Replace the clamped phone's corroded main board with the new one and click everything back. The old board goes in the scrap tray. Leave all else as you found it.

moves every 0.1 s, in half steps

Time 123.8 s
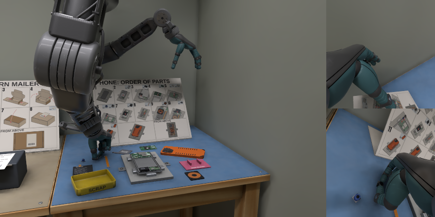C512 R442595472501600509519491598003t518533606i518559609m506545563r490543556e457506366 L523513524499600499404499470096t515512623i521394624m504394625r487393622e421505527

Rt500496501i500503500
Rt500494501i499505500
Ri499506500m500499505r500498504
R501502498t500496500m500498507r500497506
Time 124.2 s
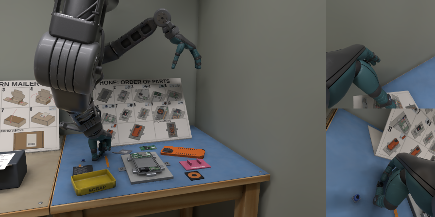C512 R442595472501600509519491598010t518529607i518564609m506544564r490542556e457506366 L524513524499600499404499470096t515512623i521394624m504394625r487393622e421505527

R501502498i500502499m500499509r500497507
R501498498t500498500i500500499r500499506
R501484498m500501504
R504466499500502500500r500501503
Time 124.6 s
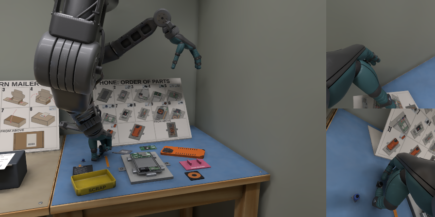C512 R442594472501600509519491598012t518527606i517565608m506543573r490540564e457506365 L523513524499600499404499470096t515512623i521394624m504394625r487393622e421505527

R516454497500508500500t500502500m500500502
R530454492498516499500
R541466490498526499500
R547480490498534499500
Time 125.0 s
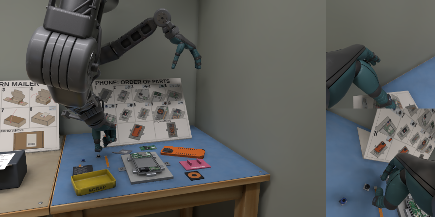C512 R448585470502600508529492595011t518528606i517565608m506543574r490540566e456504361 L524513524499600499404499471096t515512623i521394624m504394625r487393622e421505527

R550490488498540499500e473492494
R552496489498540499500
R554500489498540499500
R552500489497540501500
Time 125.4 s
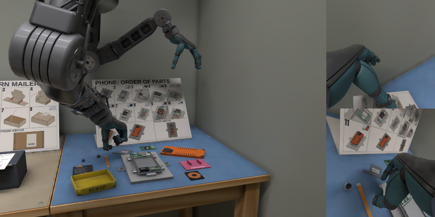C512 R458584468504600506555493583010t518529606i517565608m506543574r490540566e451502360 L524513524499600499404499471096t515512623i521394624m504394625r487393622e421505527

R550500486499540502500
R552500487500538500500
R552500487498538499500
R552500489497538501500t500499500i500501500
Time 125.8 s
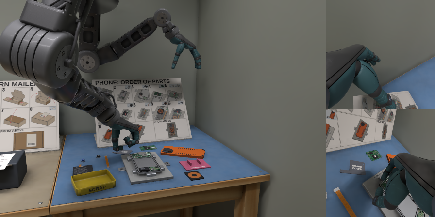C512 R469584465504600504576494565010t518529606i517565608m506543574r490540566e446502362 L524513524499600499404499471096t515512623i521394624m504394625r487393622e421505527

R552500489497540501500
R552502487498540499500
R552504489498538499500
R548508488499536502500
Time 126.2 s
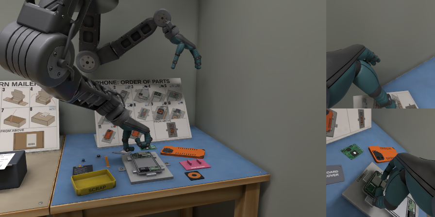C512 R480584463504600502591496542012t518528606i517566608m506543574r490540566e442502367 L523513524499600499404499470096t515512623i521394624m504394625r487393622e421505527

R535514490499526502500
R518518495500514500500e508506515
R509514499
hold
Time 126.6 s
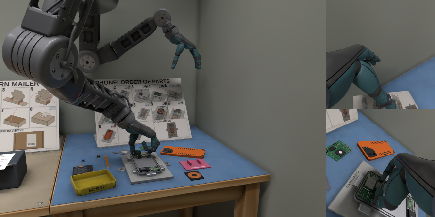C512 R485587461504600501595496530012t518528606i517566608m506543574r490540566e443503370 L524513524499600500404499470096t515512623i521394624m504394625r487393622e421505527

R500500500500500500500
hold
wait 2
R497506501
R497510501500502500500
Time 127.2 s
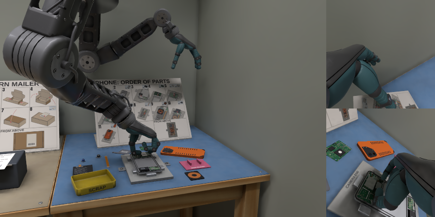C512 R485587461504600501595496530012t518528606i517566608m506543574r490540566e443503371 L524513524499600499404499470096t515512623i521394624m504394625r487393622e421505527

R498510499
R501506498
R501504498
hold
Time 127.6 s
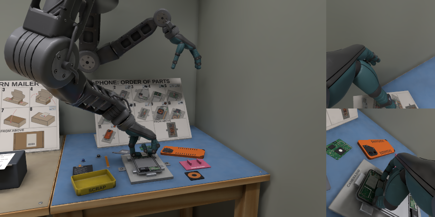C512 R484589461504600501596496529012t518528606i517566608m506543574r490540566e443503371 L523513524499600499404499470096t515512623i521394624m504394625r487393622e421505527

Rt500505500i501495500
hold
hold
Ri500496500
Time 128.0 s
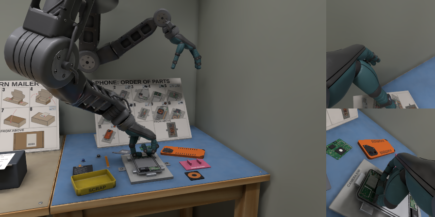C512 R484589461504600501596496529006t518532606i518562608m506543574r490540566e443503371 L523513524499600499404499470096t515512623i521394624m504394625r487393622e421505527

Ri499500500
Rt500498500i500499500
Rt500506497i501492496m500500498r500500499
Rt501514492i503484491m500500497r500500497
Rt502521488i504480486m500500497
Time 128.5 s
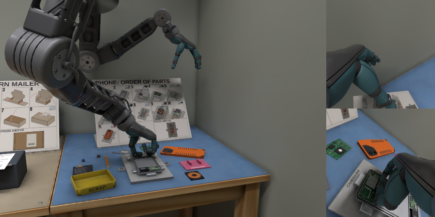C512 R485589461504600501596496529005t519532606i521560608m507543572r490540564e443503371 L524513524499600499404499471096t515512623i521394624m504394625r487393622e421505527

Rm500500497r500500497
R497500503t501521488i501479487m500500497r500500497
R499498502m500500497
R500496500t502520488i503480487m500500497r500500497
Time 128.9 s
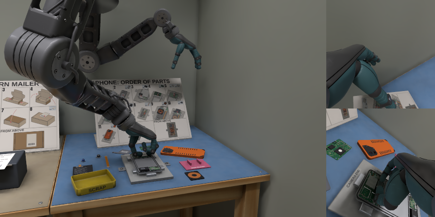C512 R485589461504600501596496529004t518532607i519560609m507543569r490540561e443503371 L524513524499600499404499470096t515512623i521394624m504394625r487393622e421505527

R500494500t502518489i503481488m500500497r500500497
R498492499t502516490i503483489m500500497
R498494499t501515492i503485491m500500497r500501497
R500494500t501514492i503486492m500500497
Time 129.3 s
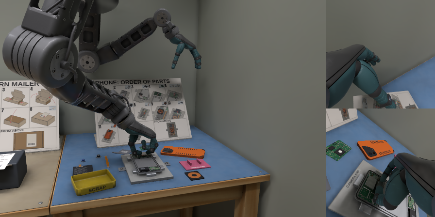C512 R484587461504600501596496529005t519532607i518560609m507544565r490541557e443503371 L523513524499600499404499471096t515512623i521394624m504394625r487393622e421505527

R502494501t500513493i503487493m500501498
R500494500t500512493i502488493r500501499
R499494502t500511494i499489493m500501499r500502499
R499494502t501510494
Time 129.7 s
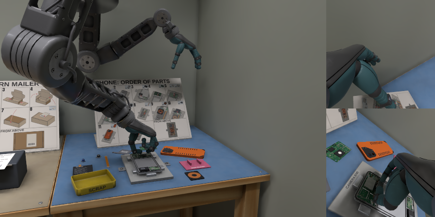C512 R484586461504600501596496529005t518532607i518560609m507545563r490543556e442502370 L523513524499600499404499470096t515512623i521394624m504394625r487393622e421505527

Ri502490494
hold
hold
R502492492t500509495
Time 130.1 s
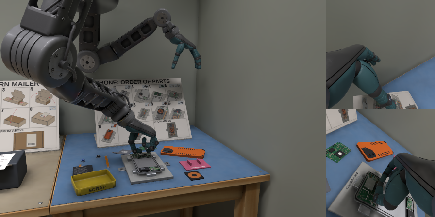C512 R484586461504600501596496529005t519532607i518560609m507545563r490543555e442502370 L523513524499600499404499470096t515512623i521394624m504394625r487393622e421505527

R507484479500498500500i502491495
R514486454500496500500
R521494431500494500500t500508495i502492495
R525498412500494500500
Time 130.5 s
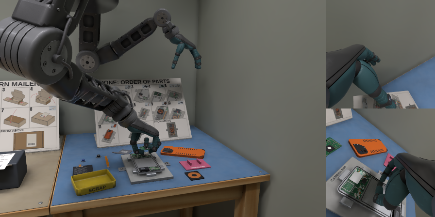C512 R488583451503600501595496532005t519532607i519560608m507545563r490543555e443500362 L523513524499600499404499471096t515512623i521394624m504394625r487393622e421505527

R530498405500494500500t499508496e527474414
R528500402500492500500t499507496i501492496e531470413
R530502405500492500500e533466420
R525508412498494499500e530466432
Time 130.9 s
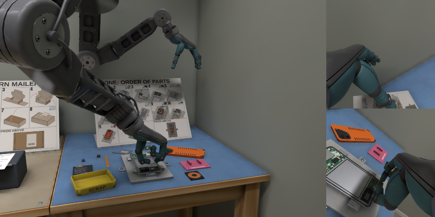C512 R494583431503600501593496537005t518532607i518560609m507545563r490543555e449494344 L524512524499600499404499471096t515512623i521394624m504394625r487393622e421505527

R521518425500496500500
R517534445500498500500
R511546464
R506544481
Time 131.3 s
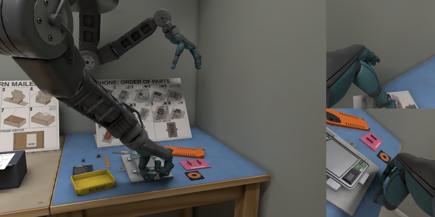C512 R497591420503600501592496538005t518532607i518560609m507545563r490543555e453491337 L524513524499600499404499470096t515512623i521394624m504394625r487393622e421505527

R502536494
R501522498
R500512500
hold
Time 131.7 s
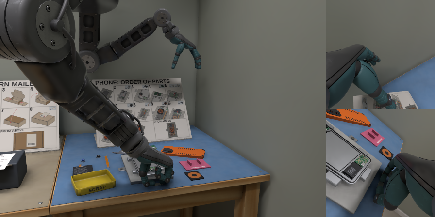C512 R497595420503600502593496538005t518532607i518560609m507545563r490543555e453492339 L524513524499600499404499471096t515512623i521394624m504394625r487393622e421505527

R500504500
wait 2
Rt500504498i500496498
Rt500500501i500499500
Rt500498500i500502500
Rt500495501i500504500
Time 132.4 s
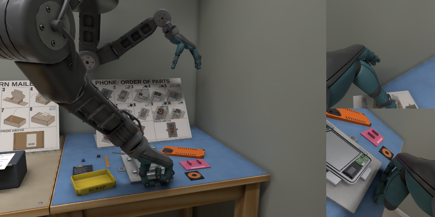C512 R497595420503600501593496538006t518532607i518561608m507545563r490543555e453492340 L524513524499600499404499470096t515512623i521394624m504394625r487393622e421505527

Rt500495500i500505500
hold
Rt500497500i500503500
Rt500497500
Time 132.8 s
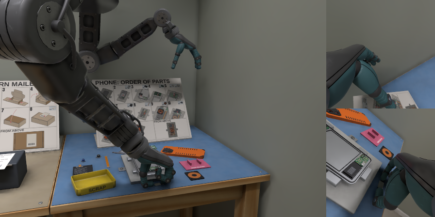C512 R497595420503600501593496538012t518528606i518565608m507545563r490543555e453492340 L524513524499600499404499471096t515512623i521394624m504394625r487393622e421505527

R497492501
R497474501t500498501i500502501
R496458511t500500501i499502500m500499505r500498504
R492448531t500501500i499501500m500499506r500497506
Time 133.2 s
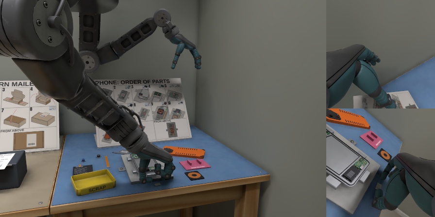C512 R496590421503600501593497538015t518525607i518567608m507544564r490543556e452491338 L524513524499600499404499471096t515512623i521394624m504394625r487393622e421505527

R482454557500502500500m500500506r500497507e488510519
R474472584500504500500m500500506r500499506e479528548
R469488599500506500500t500499500i500501500m500500505r500500504e471538575
R467496607500508500500m500500504r500500503e468538589
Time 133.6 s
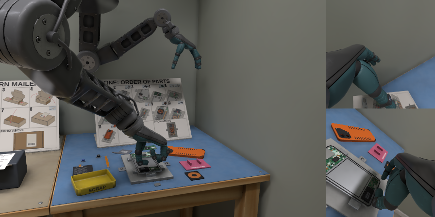C512 R492584436503600501593497535014t518526606i517568608m507544572r490540564e448495347 L524513524499600499404499470096t515512623i521394624m504394625r487393622e421506527

R465498606499508502500
R467500607499506502500
R469502599500504500500t499498500i499501500
R474506584500504500500
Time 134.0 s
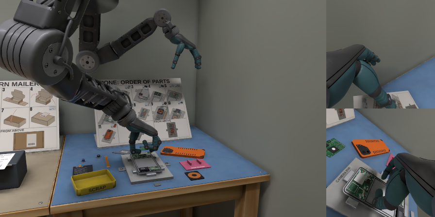C512 R485584458503600501595497531016t518525607i517569608m507544574r490540566e442501366 L523513524499600500404499470096t515512623i521394624m504394625r487393622e421505527

R482512559500504500500i500501500
R488518532
R495518511
hold
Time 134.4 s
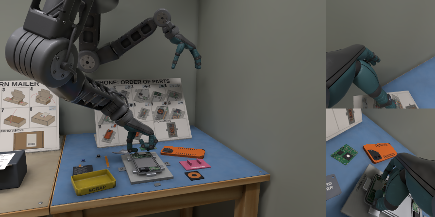C512 R482587466503600500596497529018t517524607i517570608m507544574r490540566e441503375 L523513524499600500404499470096t515512623i521394624m504394625r487393622e421505527

hold
R500500500
hold
R500504500
R500508500
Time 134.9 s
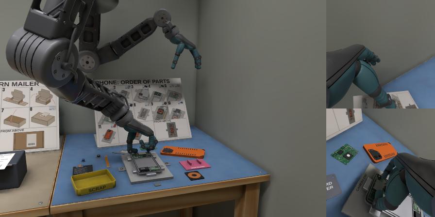C512 R482587466503600501596497529018t517524607i517570608m507544574r490540566e442503375 L523513524499600499404499470096t515512623i521394624m504394625r487393622e421505527

R500510500
R500508500
hold
R500502500
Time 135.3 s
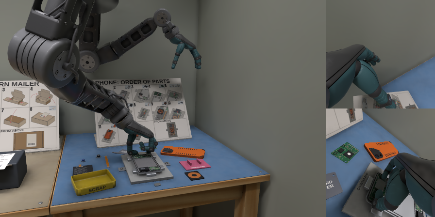C512 R482589466503600501596497529018t517524606i517570608m507544574r490540566e442503376 L523513524499600499404499470096t515512623i521394624m504394625r487393622e421505527

Rt501505500i501495500
hold
Ri501495500
Rt500502500i500496499
Rt500499500i500499499
Rt500501499i500496498r500500499
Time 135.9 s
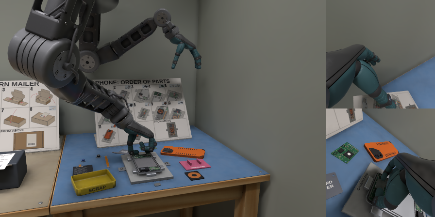C512 R482589466503600501596497529012t517528606i518565608m507544574r490540566e442503376 L524513524499600499404499470096t515512623i521394624m504394625r487393622e421505527

Rt500503499i501494498m500500498r500501498
R500498500
R500496500t500505498i501493497m500500497r500501498
R500494500t500506498i501492497r500500498
R500492500t500507497i501491496m500500498
